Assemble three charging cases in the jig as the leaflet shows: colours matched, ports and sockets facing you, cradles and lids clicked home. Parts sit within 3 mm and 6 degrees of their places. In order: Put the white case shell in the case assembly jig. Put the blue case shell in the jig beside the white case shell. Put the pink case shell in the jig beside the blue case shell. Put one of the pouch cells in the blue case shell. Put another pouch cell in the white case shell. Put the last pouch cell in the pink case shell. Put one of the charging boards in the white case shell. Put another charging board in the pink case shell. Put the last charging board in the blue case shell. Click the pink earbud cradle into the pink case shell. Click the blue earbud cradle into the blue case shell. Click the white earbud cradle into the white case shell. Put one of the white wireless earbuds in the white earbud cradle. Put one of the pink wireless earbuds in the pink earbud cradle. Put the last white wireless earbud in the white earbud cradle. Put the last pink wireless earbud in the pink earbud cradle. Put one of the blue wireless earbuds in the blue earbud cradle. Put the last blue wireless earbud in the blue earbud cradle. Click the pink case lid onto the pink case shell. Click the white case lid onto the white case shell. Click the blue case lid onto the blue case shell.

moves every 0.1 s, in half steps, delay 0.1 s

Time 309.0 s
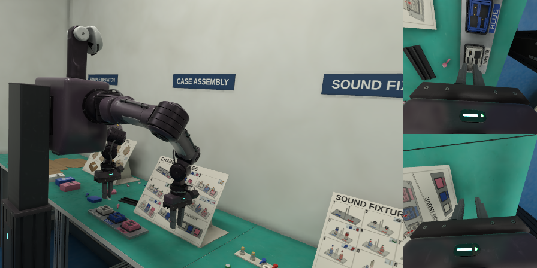C506 R482619504500600500434500425026e474514439 L396619561500600500435500424014e377519625

hold
hold
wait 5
L496510501
L496522501
L497528503
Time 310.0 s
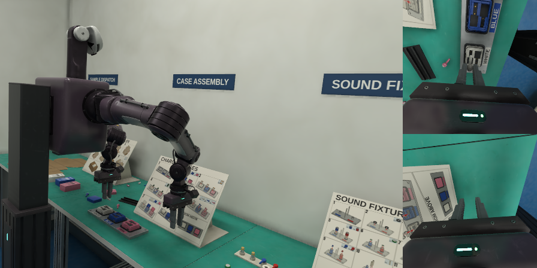C506 R482619504500600500434500425026e474514440 L396620561500600500435500424014e377519625

L497530503500502500500
L496528501
L496524498
L497518500
L497510500499500498504
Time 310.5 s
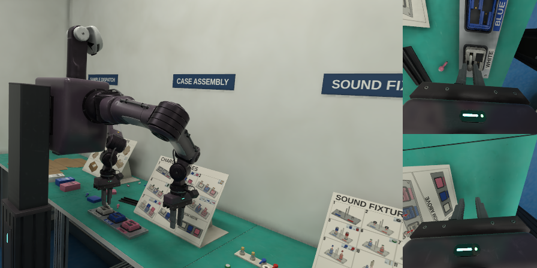C506 R482619504500600500434500425026e474514440 L396628562499600500434500425014e376524624

hold
L497500500
hold
hold
hold
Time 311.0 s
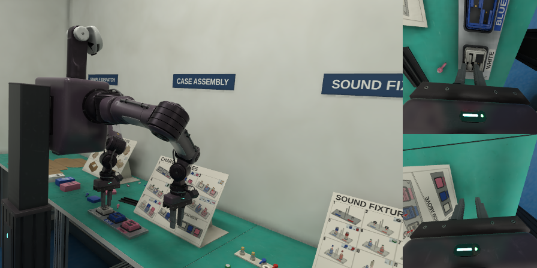C506 R482619504500600500434500425026e474514440 L396629562500600500434500425018e376525625

R490496506 L500488500
R482496516500502500500 L498476501500500500508
R470496529500506500500 L501462507500498500500
R455498542500508500500 L506454519500492500500
R438498560500512500500e548498567 L520468544500482497500e472466522
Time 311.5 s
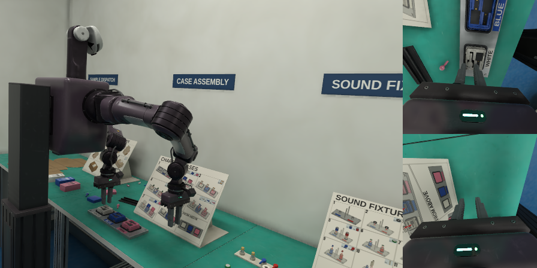C506 R478619507500600500432500426026e477514443 L396624562500600499434500424018e375522626

R427496572500516500500e555504590 L531488569499472498500e455474531
R418496580500518500500e558508614 L542504591497458497500e443486532
R419496584502522499500e549510632 L550514605498446494500e440496526
R416498584500524500500e536514644 L552518611498436494500e447504522
R416498584500526500500e520520650 L551516613499430493500e457510514
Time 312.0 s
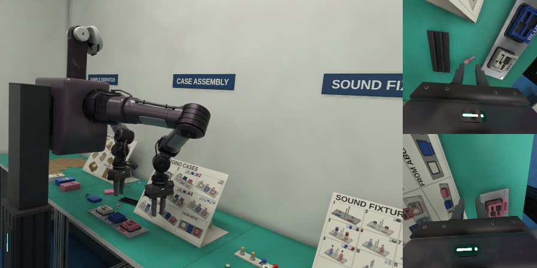C506 R459619527500600500422500438026e491515471 L406622583503600499463500407026e362517633

R415498582500528500500e501522648 L548514612501424492500e465514512
R415498582501528502500e486514648 L545510615501420492500e473510505
R415498582500526500500e471514643 L537508619503420492500
R414496584502526499500e459520629 L532504621505418493500
R414496584501526502500e448514617 L521500625505418493500
